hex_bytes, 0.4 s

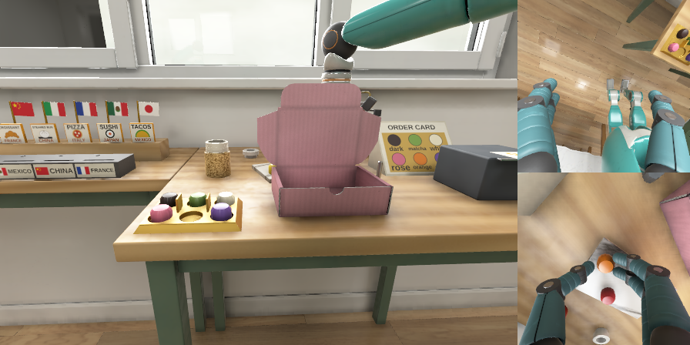R 162 131 540, 0 100 -1, -53 -1 -85, 26, tips 0 -22 145, 12 21 147, -12 21 147. L -327 -74 135, 0 100 0, 92 0 39, 126, tips 0 75 145, 12 -74 147, -12 -74 147. Base. Head -23 18. Camera 169, 0 30 95, 100 0 0

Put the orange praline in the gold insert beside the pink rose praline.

7FF80181A800800800F388008307F38007D77F68007DB7F7800800800800800800000800800800800800800800800800800800800800800
